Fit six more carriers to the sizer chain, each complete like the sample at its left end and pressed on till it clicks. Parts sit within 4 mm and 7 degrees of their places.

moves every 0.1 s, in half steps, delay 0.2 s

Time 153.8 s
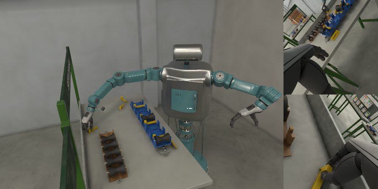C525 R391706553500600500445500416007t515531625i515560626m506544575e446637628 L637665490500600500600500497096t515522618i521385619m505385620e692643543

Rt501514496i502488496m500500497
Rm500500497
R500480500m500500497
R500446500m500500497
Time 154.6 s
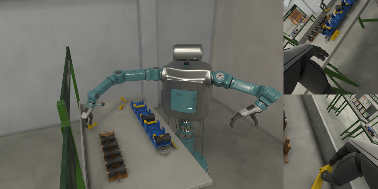C525 R393694553500600500444500417005t515532624i516559625m506544567e446633631 L637665490500600500600500497096t515522618i521385619m505385620e692643543

R614476476496520492500
R622484475495522494500m500500497e500490520
R623484473493522493500
R622484475493522493500
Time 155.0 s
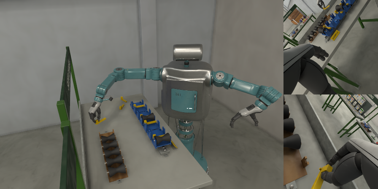C525 R412685549503600497435500424005t515532624i516559625m506544564e446630639 L637665490500600500600500497096t515522618i521385619m505385620e692643543

R624486476494522491500
R624484476493522493500
R622484475493522493500e500484453
R622484475493522493500e503476438
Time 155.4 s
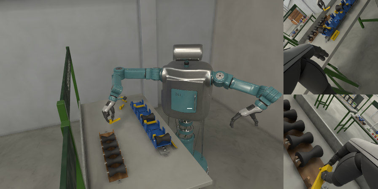C525 R438681544507599491424499435005t515532624i516559625m506544563e446629638 L637665490500600500600500497096t515522618i521385619m505385620e692643543

R622484475495522494500
R624486476494522495500
R622490475494522495500
R622494475492522494500e533480390
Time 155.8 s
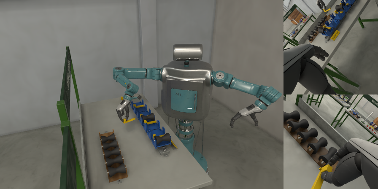C525 R467678538508598484414499450005t515532624i516559625m506544563e447624621 L637665490500600500600500497096t515522618i521385619m505385620e692642543

R622498475492522494500
R621500476491522496500
R603516481494518495500
R572540486497512498500
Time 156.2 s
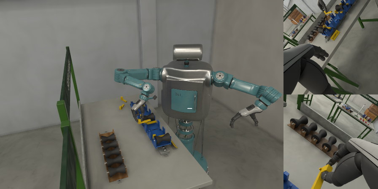C525 R489677533508597478407499462005t515532624i516559625m506544563e452621604 L637665490500600500600500497096t515522618i521385619m505385620e692643543

R540542492498506499500
R515524496498502499500
R503506500
hold
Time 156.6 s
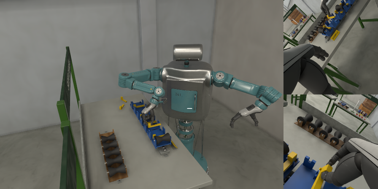C525 R502683530508596475405500469005t515532624i516559625m506544563e462625587 L637665489500600500600500497096t515522618i521385619m505385620e692643543

hold
R497510500501502498500e500498500
R494518501500504497500
R497518500
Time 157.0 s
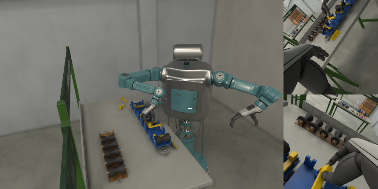C525 R502684530508596474405500469005t515532624i516559625m506544563e462625587 L637665490500600500600500497096t515522618i521385619m505385620e692643543

R500512500
R500506500
R500506500
R499504504
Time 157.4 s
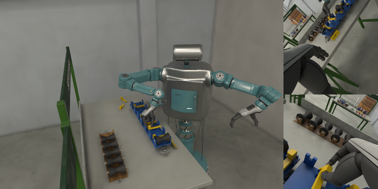C525 R502687530509596474404501471005t515532624i516559625m506544563e462626587 L637665490500600500600500497096t515522618i521385619m505385620e692643543

R499504504503500500500
R500504500512500504500
R502506494521500508500
R504508488527500510500
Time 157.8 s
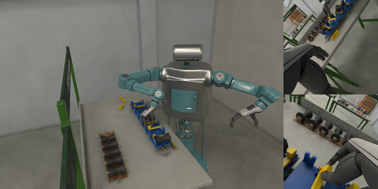C525 R502688531508597477404501471005t515532624i516559625m506544563e462627586 L637665490500600500600500497096t515522618i521385619m505385620e692643543

R504510488530500509500
R503510492523500506500
R502510494514500505500
hold
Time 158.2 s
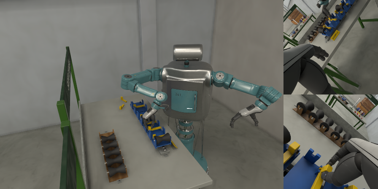C525 R502689529502600494404501471005t515532624i516559625m506544563e467626581 L637665490500600500600500497096t515522618i521385619m505385620e692643543

R500502500502500501500
hold
hold
Rt501507498i501494498
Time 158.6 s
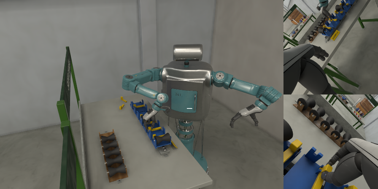C525 R502690529501600499404500471005t515532624i516559625m506544563e469626579 L637665490500600500600500497096t515522618i521385619m505385620e692643543

Rt500499500i500499500
Ri500501500
Rt500498500i500502500
Rt500498500i500502500
Rt500497500i500503500
Rt500496500i500506500m500501503
Rt500497500m500499504
Ri499504500m500499508
Rm500500505
